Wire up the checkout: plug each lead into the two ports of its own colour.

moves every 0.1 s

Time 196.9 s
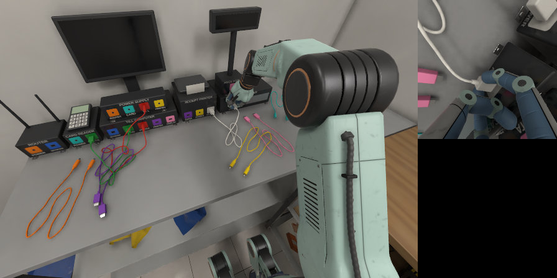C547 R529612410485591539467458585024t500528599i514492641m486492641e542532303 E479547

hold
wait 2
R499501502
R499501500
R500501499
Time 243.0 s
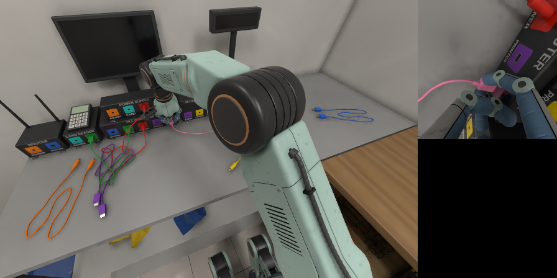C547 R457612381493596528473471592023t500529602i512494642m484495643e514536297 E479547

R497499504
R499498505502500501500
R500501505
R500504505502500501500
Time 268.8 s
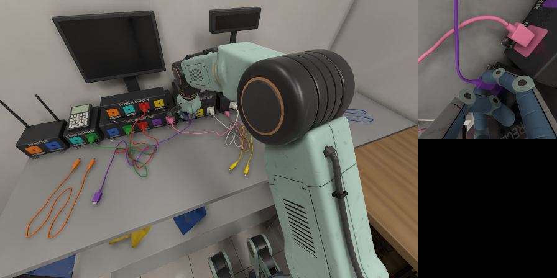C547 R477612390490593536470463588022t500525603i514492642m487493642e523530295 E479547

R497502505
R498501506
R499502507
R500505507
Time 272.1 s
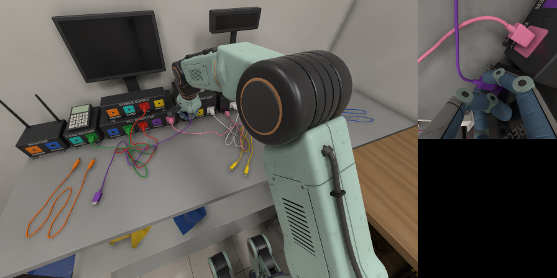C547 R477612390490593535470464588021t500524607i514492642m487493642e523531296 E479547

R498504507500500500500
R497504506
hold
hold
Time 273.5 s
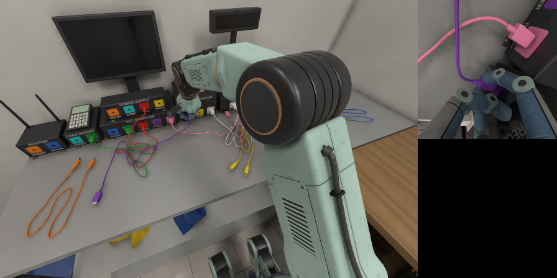C547 R477612390491593535469464588020t500524607i514492642m487493642e523531296 E479547

R498506506
R497504506
R496501506
R497499506500500500500
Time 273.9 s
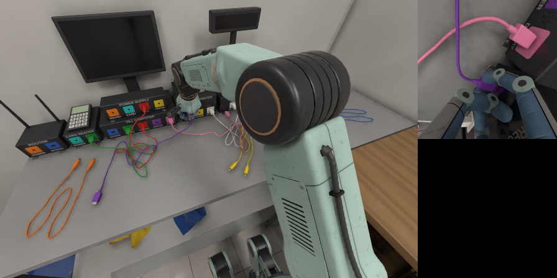C547 R477612390491593535469464588021t500524606i514492642m487493642e523531296 E479547

R498498507
R499500507
R499503507
R498504507
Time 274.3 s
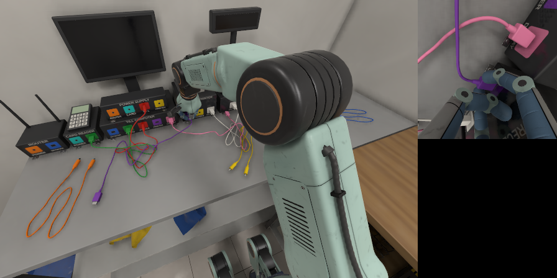C547 R477612390490593535469464588021t500524607i514492642m487493642e523531296 E479547

R497504506
R497503506
hold
R498502507
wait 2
R497502506
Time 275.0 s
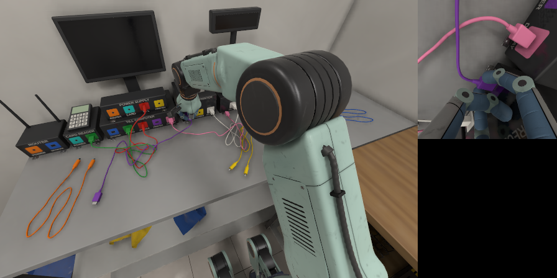C547 R477612390490593535469464588021t500524607i514492642m487493642e523531296 E479547

R496501505
R497500505
R498499506
R499501507
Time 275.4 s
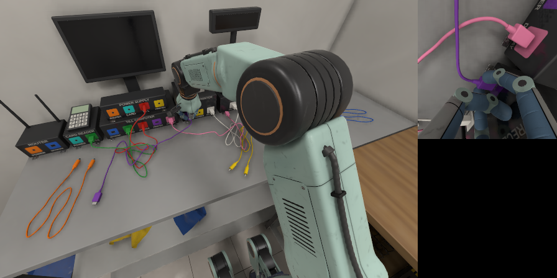C547 R477612390490593535469464588020t500524608i514492642m487493642e523530295 E479547

R499503507
R499505506
R498506506
R496503506
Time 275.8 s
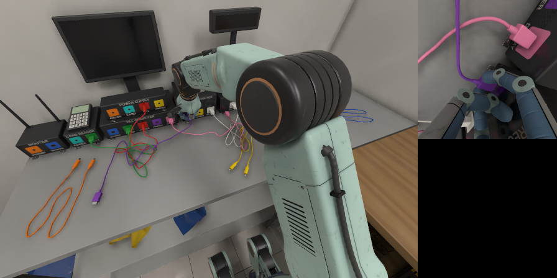C547 R477613390491593535469464588021t500524606i514492642m486493642e523531296 E479547

R496500506
R497499506
R498498507
R499500507
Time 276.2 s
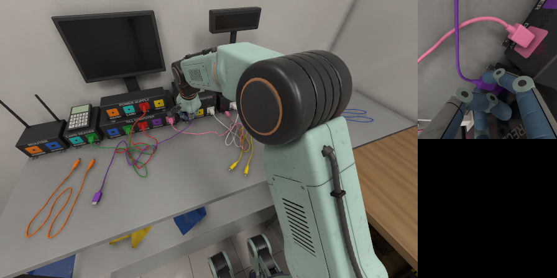C547 R477612390490593535469464588020t500523608i514492642m487493642e523531295 E479547

R499503507
R498504507
R497504506
R497503506
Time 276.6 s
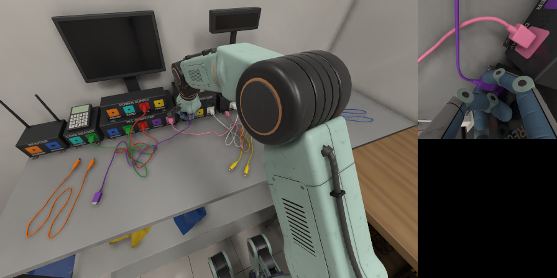C547 R477612390491593535469464588021t500524607i514492642m487493642e523531296 E479547

hold
R498502507
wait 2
R498501504497500499500
R499501502494500498500
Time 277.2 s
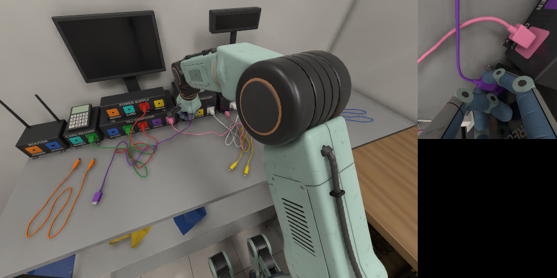C547 R477612390491594534469465588020t500524607i514493642m487494642e523531296 E479547

R500502500493501497500
R501502498493501497500
R501501496493500498500t500501500
R502499494495500498500t500502499i476502489m524500487
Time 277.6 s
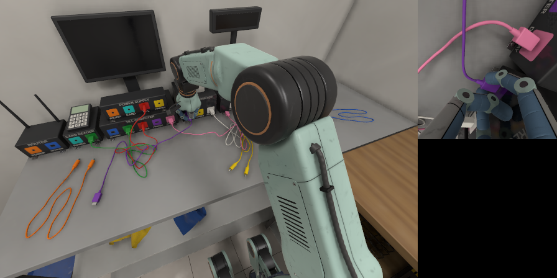C547 R477612387494597525469475591019t500525608i514498644m486499644e522533298 E479547

R503499491497500498500i476499488m525498486
R504500489i476497487m525495486
R505500489
R504500490
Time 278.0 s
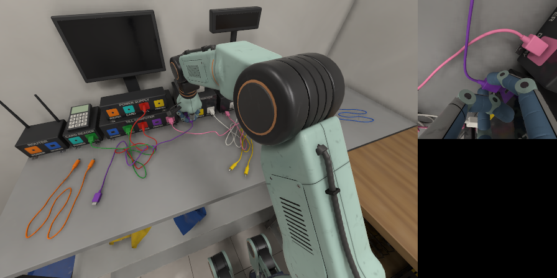C547 R479612383496597522468477592020t500527607i514500645m486500644e523531296 E479547

R502500494
hold
R500500500
hold
Rt500501497i487501497m514501496
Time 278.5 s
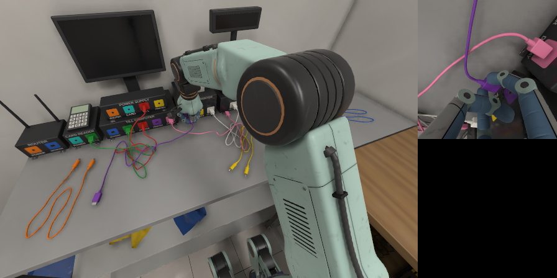C547 R480612382496597522468478592020t500527607i514499645m486499644e524530294 E479547

Rt500502496i475498488m524499489
Rm524498488
Ri475496486
Rt500500499
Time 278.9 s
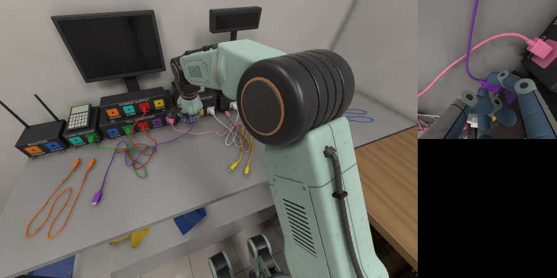C547 R480612382496597522468478592022t500529603i514501646m486500645e524530294 E479547

hold
hold
hold
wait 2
R498500503500498501500
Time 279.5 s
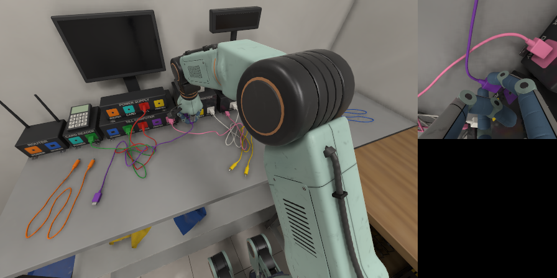C547 R480612382495597522468478592021t500528602i514501646m486500645e524530294 E479547

R497499506500496502500
R497499507
R498500506
R498500505500499500500
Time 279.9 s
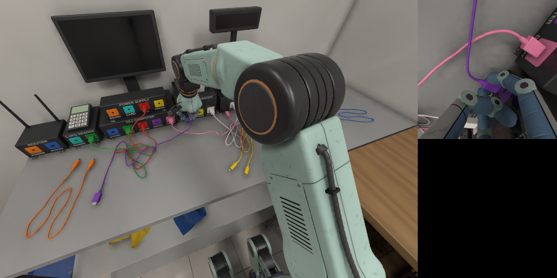C547 R478612384493597522465477591021t500528602i514501646m486500645e523532296 E479547

R499500504
R499500504
R498500505
R498500505501500500500
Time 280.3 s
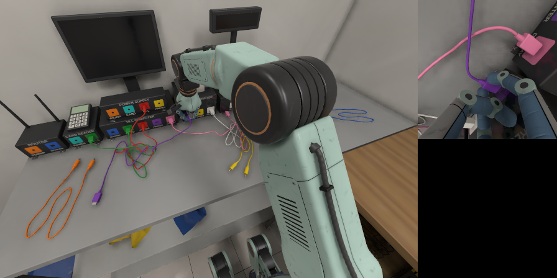C547 R478612386493597522464477591022t500529602i514500645m486499645e522533298 E479547

R498499505502500501500
R499499504503500501500
R499500504503500501500
R499500503
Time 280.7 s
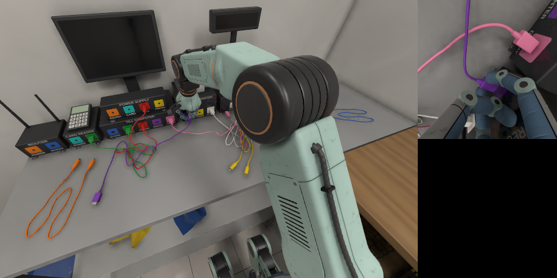C547 R477612387492597525465474590022t500528602i515498645m487496644e522533298 E479547

hold
hold
hold
R499501503502500501500
R499501505503500501500
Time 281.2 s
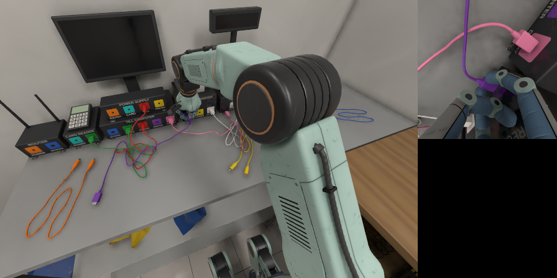C547 R477612388491596527465472589022t500528602i515497644m487496644e523532297 E479547

R499501505503500501500
R498501505503500501500t500499498
R498499505502500501500t500499495
R499498506502500501500t500498493i475502489m523503490
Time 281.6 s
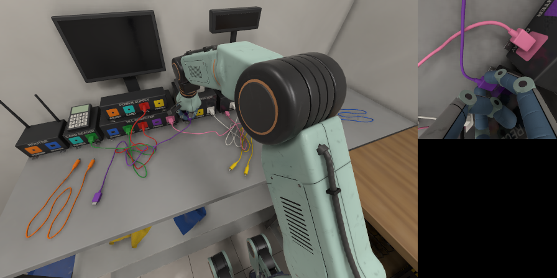C547 R477611389490595530465469589022t500527599i515495644m487494643e523532296 E479547

R501500506m523505490
R501503505502500501500t500501501
R499505505
R498505505
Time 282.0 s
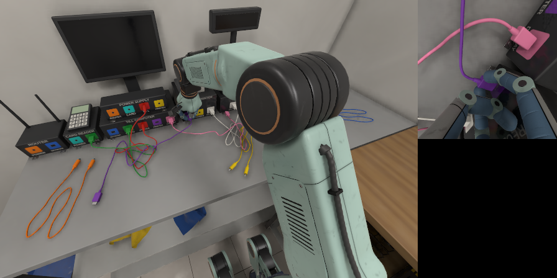C547 R477612389489595531466467588023t500527598i515494643m487493643e523531296 E479547

R497502505502500500500
R496499505t500500504
R497497505502500501500t500499503
R499497506t500499502
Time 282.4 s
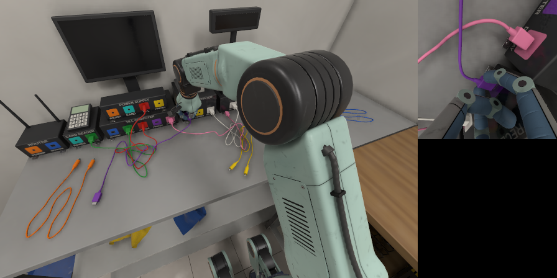C547 R477611389489594533466465587022t500527601i515494643m487493643e524531295 E479547

R500500507t500499500
R500503507501500500500t500500496
R499503506t500500491
R498503505501500500500
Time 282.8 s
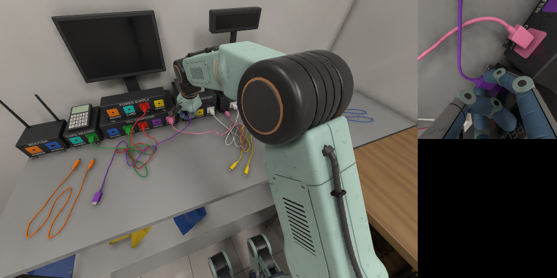C547 R477612390488594534466465587022t500526595i515493643m487492642e524531296 E479547

R498502505t500502504
hold
Rt500502507
hold
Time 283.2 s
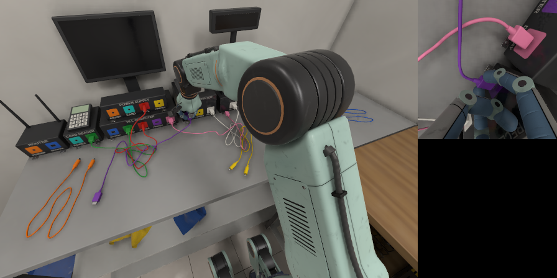C547 R477611390488593534466464587023t500528597i515493643m487492642e524530295 E479547

Rt500499505
Rt500498505
hold
R498503505t500502505
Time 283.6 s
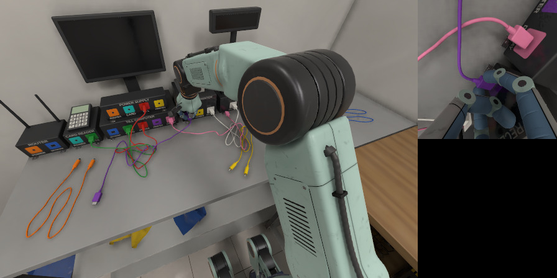C547 R477611390488593534466464587022t500526600i515493643m487492642e524530295 E479547

Rt500502498
R499502505t500501493
R500500506t500499492
R501501506t500498493
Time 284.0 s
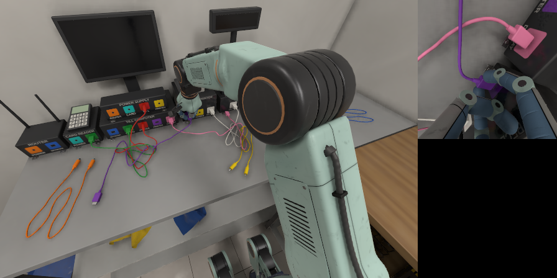C547 R477611390488593534466464587023t500527593i515493643m487492642e524530295 E479547

R501504506t500500502
R500506505
R498506505
R497502505
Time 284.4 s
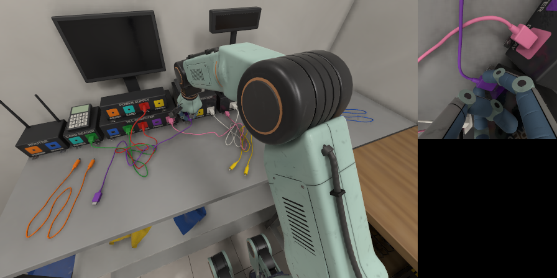C547 R477613390488593534466464587023t500527596i515492643m487492642e524531296 E479547

R497499505t500501509
R497498505t500501510
R498497506501500500500t500500506
R499501507t500499500
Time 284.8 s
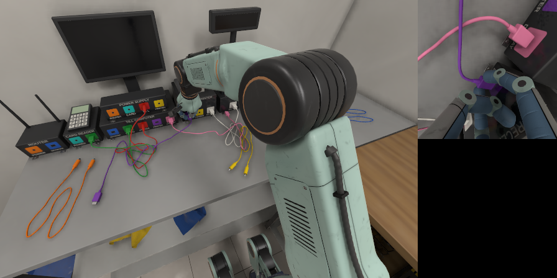C547 R477611390488593535466463587022t500527601i515493643m487493643e524530295 E479547

R500504507t500498494
R499505506t500498494
R497503505
Rt500503506
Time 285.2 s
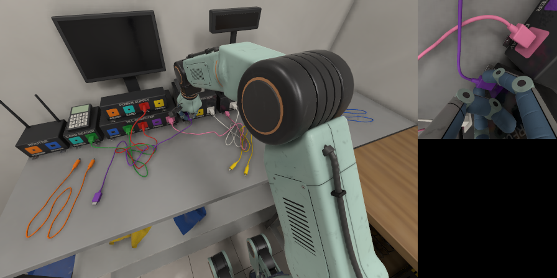C547 R477612390489593534466464587021t500524595i515492643m487492642e524531296 E479547

hold
hold
Rt500503506
R498502506
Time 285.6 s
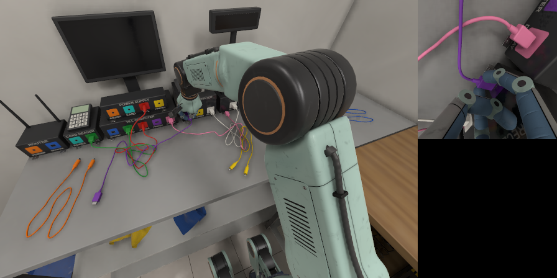C547 R477612390488593535466463587023t500528599i515493643m487493643e524530295 E479547

Rt500502505
hold
R497502506
R496502506
R497500506
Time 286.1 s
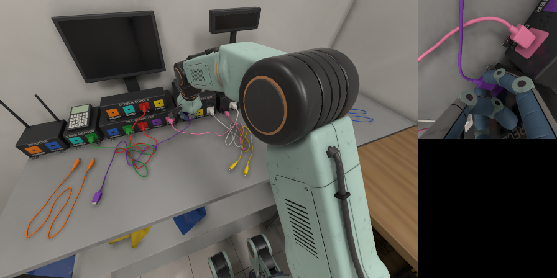C547 R477612390488593536467462586023t500528600i514493643m487494643e524530295 E479547

R498499506
R499501507
R499503507
R498505507
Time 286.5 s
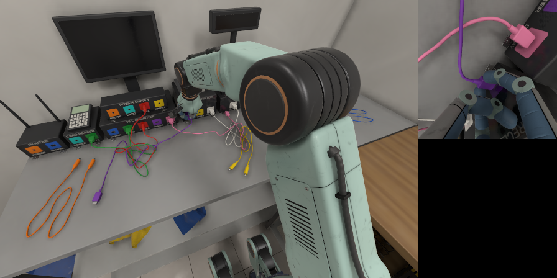C547 R477612390488593536466462586023t500529600i514494644m487494643e524530295 E479547

R497506507
R496504506
R496501506
R497499507
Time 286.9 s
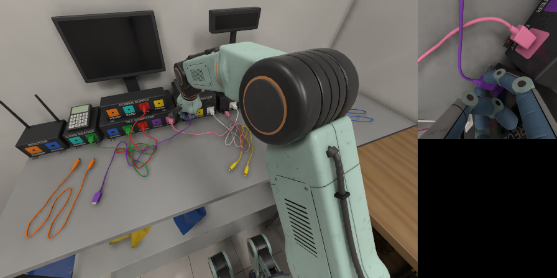C547 R477612390488593536467463586023t500528600i514494644m487494643e524530295 E479547

R498498507
R498501508
R499504508
R498504507
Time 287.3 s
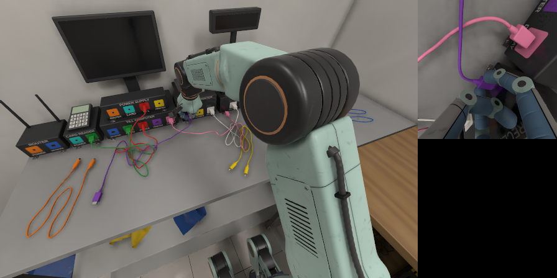C547 R477612390488593536466462586023t500528600i514494644m487494643e524530295 E479547

R497504507
R497503507
hold
hold
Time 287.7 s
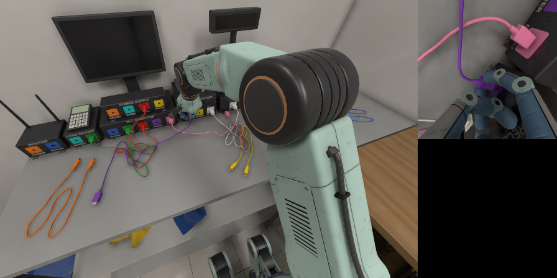C547 R477612390488593536466462586023t500528600i514494643m487494643e524530295 E479547

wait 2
R496502506
R495502505
R496501506
R497499507
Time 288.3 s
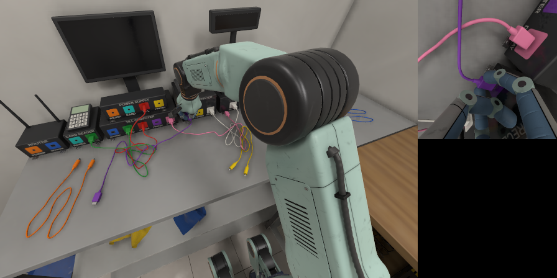C547 R477612389488593536467463587023t500528601i514494644m487494643e524530295 E479547

R499501507
R499503507
R498505507
R497506507
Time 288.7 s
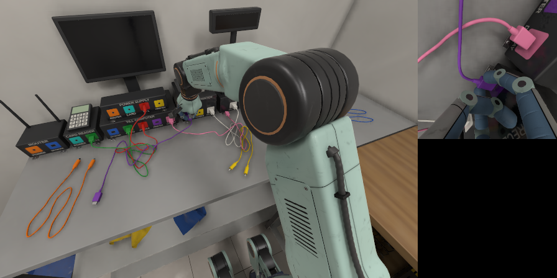C547 R477612390488593536466462586023t500528600i514494644m487494643e524530295 E479547

R496504506
R496501506
R497499507
R498498507
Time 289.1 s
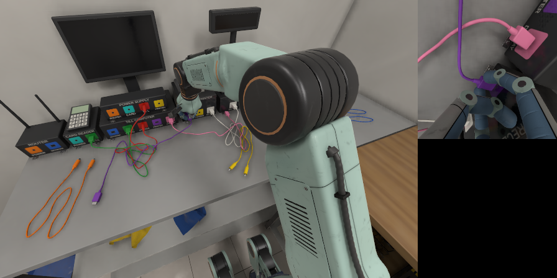C547 R477612389488593536467463586023t500528602i514494644m487494643e524530295 E479547

R498501508
R499503508
R498504507
R497504507
